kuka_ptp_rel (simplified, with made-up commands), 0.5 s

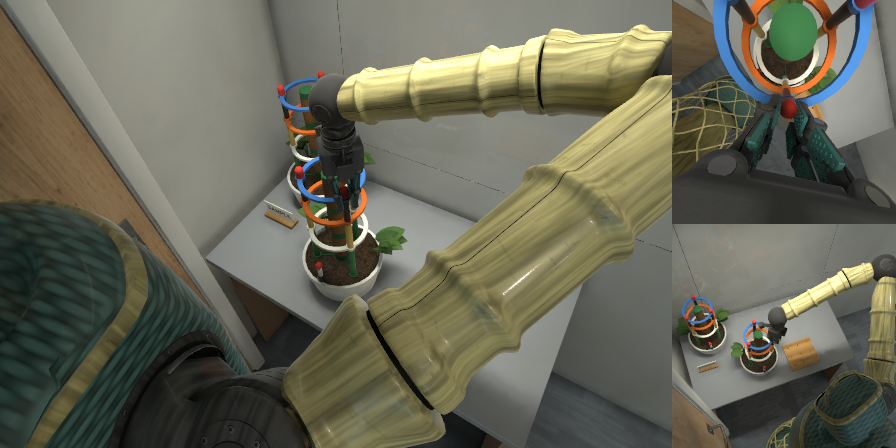R joints 116 39 61 127 -81 -69 48, 572 -89 428, 1 1 -100, 54 -84 0, 18. Torso joints 806. Base. Camera 37 -346 1051, 56 30 -77, 37 -93 -10

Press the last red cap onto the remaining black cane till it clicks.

PTP_REL {A1 0.84, A2 0.11, A3 0.25, A4 0.02, A5 1.00, A6 -0.38, A7 -0.35}
GRIP(0.4)
